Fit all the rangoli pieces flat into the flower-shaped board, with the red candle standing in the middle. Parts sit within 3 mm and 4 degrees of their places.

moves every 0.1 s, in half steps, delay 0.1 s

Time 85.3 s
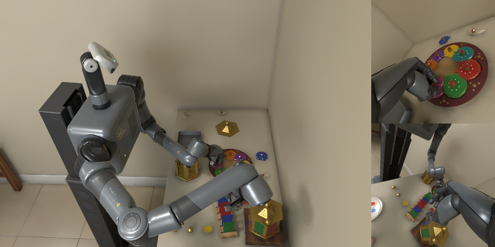C542 R526743414500600500469500595021t517528624i525566625m506565624r487540566e453706372 L519810518504600504428505430012t517467622i525440625m506438625r486457557e431774559

Lt500508501i501494500m500497500r500501505
Lt500508501i500498500r500501505
L498502500t500508501r500501505
L498496500t500508502r500501504
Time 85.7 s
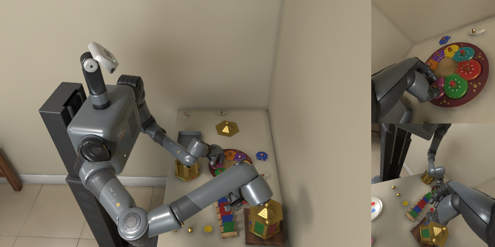C542 R526743414500600500469500595021t517528624i525566625m506565624r487540566e453706372 L519810518504600504428505430022t517473623i525434625m506435625r487459565e431774559

L500486498t500508502r500501503
L508464499500504500500t500502501
L524448504498514502500t500495500e524494514
L562456516498534502500t500494499e543484535
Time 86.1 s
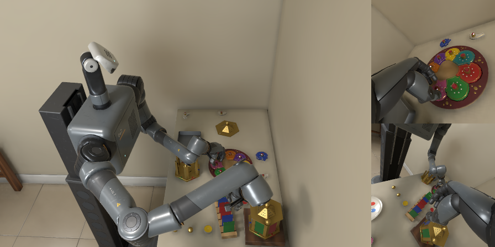C542 R526743413500600500469500595021t517528624i525566625m506565624r487540566e453706372 L521803518503600503425505434026t517477624i525434625m506435625r487460567e434773560

L599474526498554502500e557474551
L619488531498564502500e564466557
L625494532498568502500
L627496532498570502500
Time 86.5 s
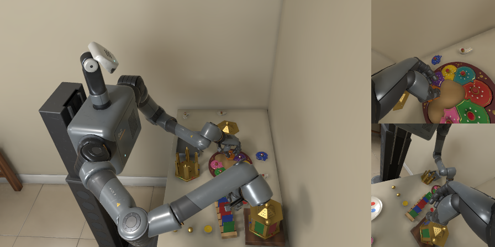C542 R526743414500600500469500595021t517528624i525566625m506565624r487540566e453706372 L548800524501600501402502479021t517472624i525434625m506435625r487460567e448767570

L625496532498570502500
L621498531498568502500
L613504530498562500500
L584520521498544498500
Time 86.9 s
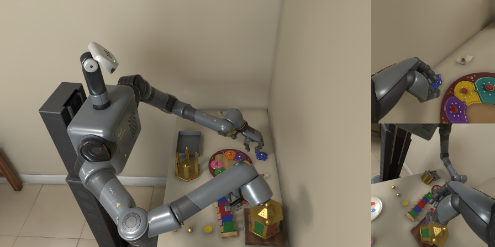C542 R526743414500600500469500595021t517528624i525566625m506565624r487540566e453706372 L572801530500600500404499526021t517472624i525434625m506435625r487460567e466755576

L548532514498524498500
L519524505498512498500
hold
hold
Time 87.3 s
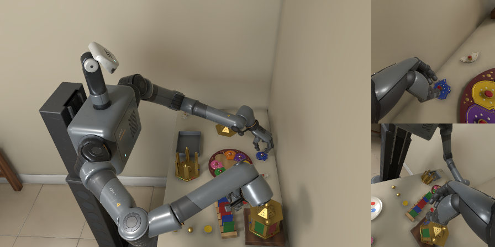C542 R526743413500600500469500595021t517528624i525566625m506565624r487540566e453706372 L577805531500600500406500534021t517472624i525434625m506435625r487460567e470752574

hold
L502518500
L502534500
L500534500
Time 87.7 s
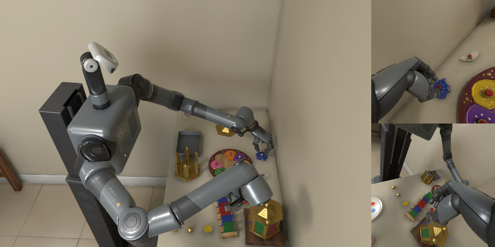C542 R526743414500600500469500595021t517528624i525566625m506565624r487540566e453706372 L577809531500600500406501534021t517472624i525434625m506435625r487460567e470753573

L500526500t500498500i500502500m500501500
L498520502t500495499i500503499m500503499
L498512500t500499500i500502500m500501500
Lt500495499i500503499m500503499r500500499
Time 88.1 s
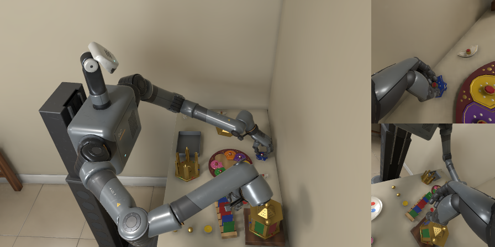C542 R526743414500600500469500595021t517528624i525566625m506565624r487540566e453706372 L577812531501600500406501534017t517470623i525437624m506437624r487460567e470754571

L500504500t501489497i500506499m500505498r500500497
Lt500499500i500502500m500502500r500500501
Lt500500501i500498501m500503501r500500501
Lt500496499i500501499m500502499
Lt502485495i499507498m500507497r500500497
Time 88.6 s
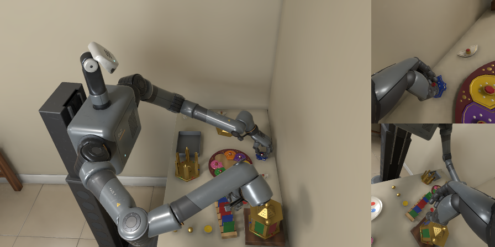C542 R526743414500600500469500595021t517528624i525566625m506565624r487540566e453706372 L577812531501600500406501534010t517465623i525439624m506440624r487460566e470754571

Lt503476490i499512496m500510495
Lt502481493i499509497m500509496r500500497
Lt502481492i499509497r500500497
Lt503480491i499510496m500510495r500500497
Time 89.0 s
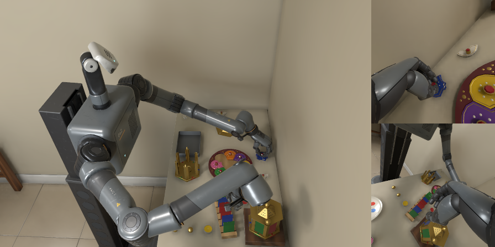C542 R526743414500600500469500595021t517528624i525566625m506565624r487540566e453706372 L577813531501600500406501534005t517462622i525441624m506441624r487460563e470754571

Lt503478491i499512496m500512495r500500497
L500496500r500500497
L498474502498498502500
L490448500496494501500
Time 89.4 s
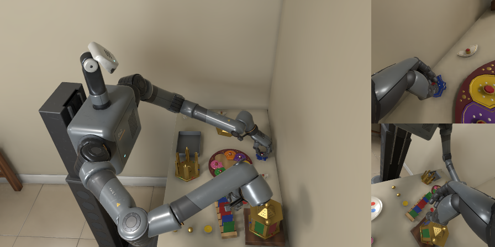C542 R526743414500600500469500595021t517528624i525566625m506565624r487540566e453706372 L577812531500600499406500534005t517462622i525441624m506441624r487460559e470754572

L458436497494482501500r500499498
L419442497494466499500
L391462499496454499500
L379480497496450499500m500513494r500498499
